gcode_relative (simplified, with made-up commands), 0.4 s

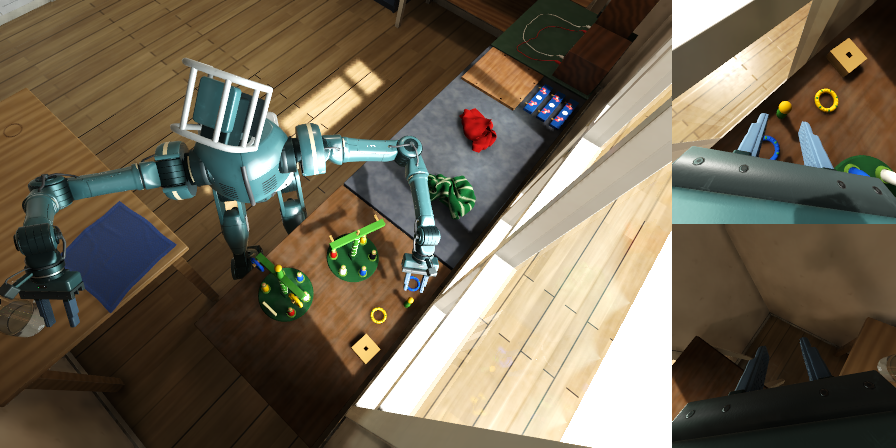R 493 -448 428, 65 -14 -74, -21 -98 0, 44. L 500 485 106, 53 -18 -83, -33 -94 0, 44. Base. Camera 778 106 1322, -42 12 -90, 20 98 4

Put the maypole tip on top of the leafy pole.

T2 G91 G1 X2.9 Y-1.0 Z-6.4 A0.0 B0.0 C-0.6 S43.7
